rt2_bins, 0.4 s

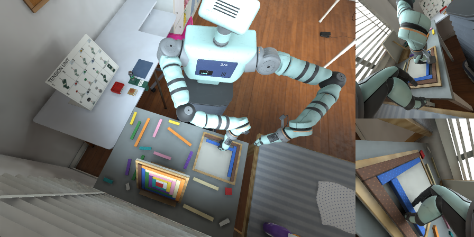R 400 100 23, -19 -28 -94, 96 -24 -12, 9, tips 13 24 105, 13 54 105, 6 38 53. L 397 280 132, 1 0 -100, -42 91 0, 19, tips 12 -17 105, 13 -61 106, 5 -37 62. Base. Camera 667 -115 940, -40 -5 -91, -12 99 0

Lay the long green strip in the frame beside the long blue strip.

0 119 131 132 135 155 128 197 128 124 128 128 132 128 128 128 132 128 128 128 128 128 128 194 128 128 128 128 128 128 128 128 128 128 128 128
